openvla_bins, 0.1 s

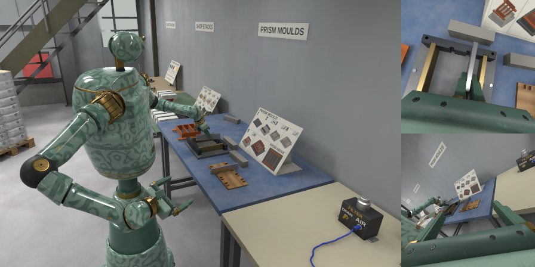R -79 206 970, 64 -24 73, 69 59 -41, 110. L 57 19 1770, 47 73 50, 37 35 -86, 10. Base. Camera 807, 0 -92 -39

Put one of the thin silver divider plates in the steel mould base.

128 128 128 128 128 128 255 128 129 129 128 128 128 0 128 128 128
